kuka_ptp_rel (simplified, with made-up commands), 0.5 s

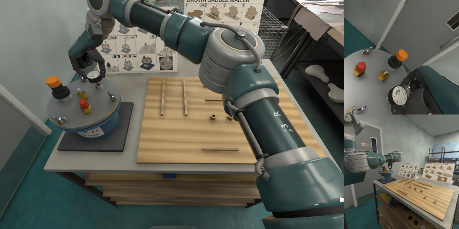R joints 97 -7 -85 51 115 -68 -40, 554 256 212, 0 0 -100, -10 100 0, 24, tips 16 20 124, 16 73 125, 6 46 63, -10 43 56, -22 42 50. Torso joints 655. Base. Head 0 52. Camera 130 0 540, 62 0 -79, 0 -100 0

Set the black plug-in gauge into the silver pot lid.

PTP_REL {A1 -0.32, A2 -0.07, A3 -0.71, A4 0.06, A5 0.14, A6 0.49, A7 -0.17}
GRIP(8.8)
